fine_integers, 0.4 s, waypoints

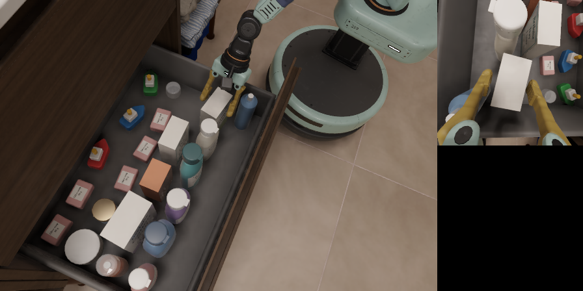R 450 -218 142, 44 0 -90, 1 -100 0, 66. Camera 848 -41 915, -36 -13 -93, -54 84 9
44966,-21778,14233,-30584,-162,-7100,6596

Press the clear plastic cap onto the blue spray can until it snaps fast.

45006,-24148,20269,-30677,1862,-7353,6597
